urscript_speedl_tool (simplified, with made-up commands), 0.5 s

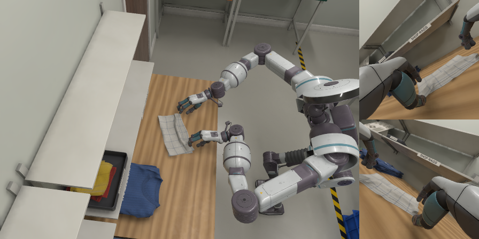R 123 1364 1049, -56 81 -20, -76 -59 -28, 44, tips 21 26 153, 30 90 155, 6 91 154. L 182 1366 812, -58 81 -7, 80 59 10, 44, tips 21 -26 153, 30 -90 155, 6 -90 154. Base. Camera 2194, 5 81 58, 100 -7 0

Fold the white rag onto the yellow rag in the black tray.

right: speedl(in_tool([0.013, 0.016, -0.086, 0.17, -0.03, 0.04]), a=5)
right: rq_move(148)
right: set_thumb([-0.001, -0.003, 0.000])
right: set_index([0.000, 0.007, 0.000])
right: set_middle([0.000, 0.003, 0.000])
left: speedl(in_tool([0.012, -0.019, -0.082, -0.16, 0.02, 0.04]), a=5)
left: rq_move(148)
left: set_thumb([0.000, 0.003, 0.000])
left: set_index([0.000, -0.006, 0.000])
left: set_middle([0.000, -0.007, 0.000])
set_base([0.000, 0.000, 0.000])
